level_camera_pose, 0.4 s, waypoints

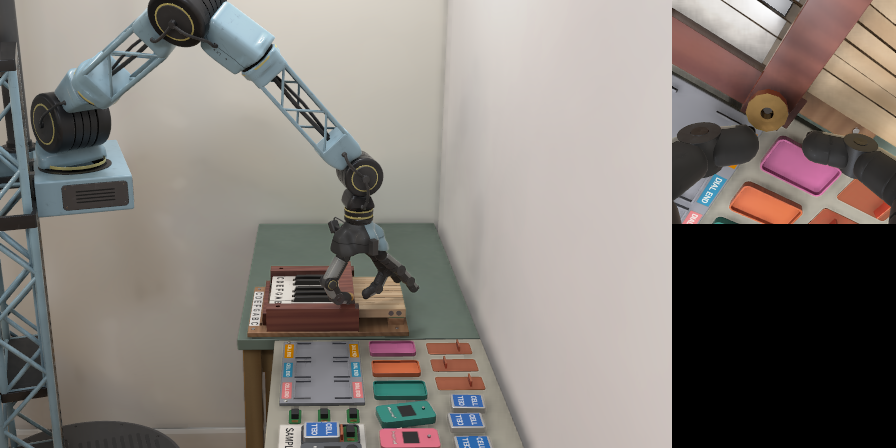R 48 747 1696, 0 100 0, 85 0 52, 29, tips 0 -29 158, 30 124 157, 0 23 159, -30 124 157. Camera 833, 0 32 95, 100 0 0
R512687674500600500585500552029t500500500i500500500m500500500r500500500

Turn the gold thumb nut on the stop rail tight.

R510687678500600500582500557032m500503501
